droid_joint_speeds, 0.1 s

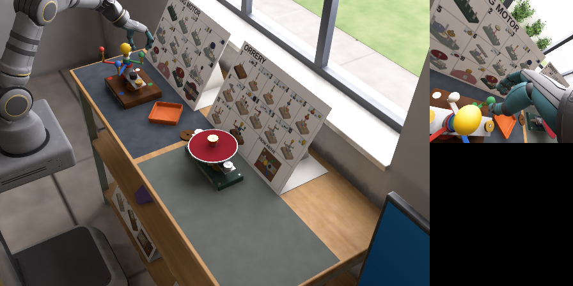R joints -11 27 26 93 125 -53 -94, 532 194 184, 0 0 -100, 92 -39 0, 32, tips 13 17 105, 20 62 105, 6 62 105. Torso joints 523. Base. Camera 2 -1208 1043, 38 64 -66, 86 -51 0

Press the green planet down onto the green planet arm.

[-0.01, 0.06, -0.05, 0.13, -0.12, 0.13, 0.16, 0.60, 0.000, 0.000, 0.000, 0.000, 0.000, 0.000, 0.000, 0.000, 0.000, 0.000, 0.000, 0.000, 0.00]
